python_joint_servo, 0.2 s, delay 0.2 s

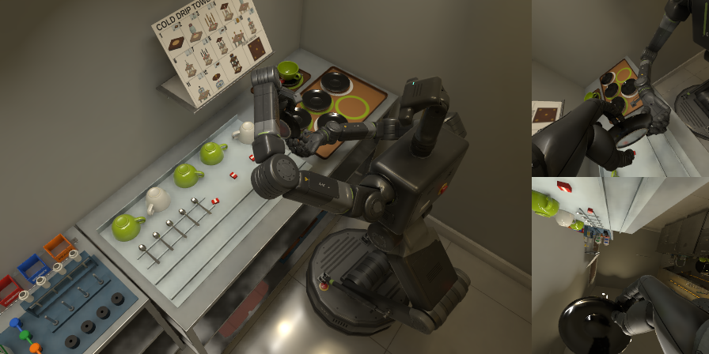R joints 46 17 -62 106 -41 19 -57, 399 169 257, 31 60 74, -40 79 -47, 0, tips 17 40 123, 23 54 126, 4 52 126, -12 48 121, -28 49 110. L joints -32 134 60 93 143 -75 -38, 427 185 361, -2 12 -99, -20 97 12, 51, tips 15 -14 124, 24 -80 125, 6 -80 125, -10 -40 65, -22 -39 60. Torso joints 245. Base. Camera -204 837 1284, 43 -39 -81, -67 -74 0
right.servo_j([0.806, 0.295, -1.080, 1.848, -0.707, 0.332, -0.993])
right.gripper.move(0.000)
right.move_thumb(0.017, 0.040, 0.123)
right.move_index(0.023, 0.054, 0.126)
right.move_middle(0.004, 0.052, 0.126)
right.move_ring(-0.012, 0.048, 0.121)
right.move_little(-0.028, 0.049, 0.110)
left.servo_j([-0.562, 2.344, 1.046, 1.624, 2.502, -1.315, -0.671])
left.gripper.move(0.051)
left.move_thumb(0.015, -0.014, 0.124)
left.move_index(0.024, -0.080, 0.125)
left.move_middle(0.006, -0.080, 0.125)
left.move_ring(-0.010, -0.040, 0.065)
left.move_little(-0.022, -0.039, 0.060)
torso.move(0.245)
base.move(0.000, 0.000, 0.000)

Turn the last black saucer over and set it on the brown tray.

right.servo_j([0.787, 0.300, -1.070, 1.846, -0.707, 0.349, -1.007])
right.move_thumb(0.017, 0.070, 0.108)
right.move_index(0.019, 0.033, 0.116)
right.move_middle(0.005, 0.042, 0.120)
right.move_ring(-0.011, 0.045, 0.120)
left.servo_j([-0.582, 2.354, 1.099, 1.587, 2.492, -1.358, -0.652])
left.move_index(0.023, -0.081, 0.126)
left.move_little(-0.021, -0.039, 0.060)
torso.move(0.246)
